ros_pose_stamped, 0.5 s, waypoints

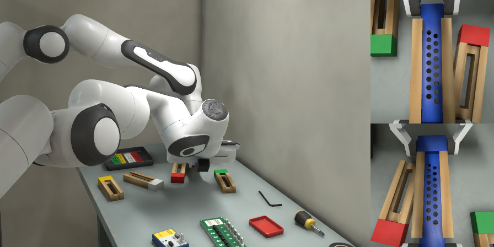R 737 185 63, 12 62 -78, 97 -25 -5, 24. L 769 308 61, -11 -44 -89, -97 25 -1, 40. Camera 200 -1006 596, 36 88 -30, 93 -38 1
right_pose: {position: {x: 0.7371, y: 0.1852, z: 0.0633}, orientation: {x: -0.752, y: -0.569, z: -0.250, w: 0.221}}
right_gripper: {position: 0.0243}
left_pose: {position: {x: 0.7688, y: 0.3077, z: 0.0610}, orientation: {x: 0.593, y: -0.770, z: 0.145, w: 0.183}}
left_gripper: {position: 0.0397}

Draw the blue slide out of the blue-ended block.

right_pose: {position: {x: 0.7250, y: 0.1371, z: 0.0635}, orientation: {x: -0.752, y: -0.569, z: -0.249, w: 0.221}}
right_gripper: {position: 0.0003}
left_pose: {position: {x: 0.7688, y: 0.3076, z: 0.0614}, orientation: {x: 0.593, y: -0.770, z: 0.145, w: 0.184}}
left_gripper: {position: 0.0300}
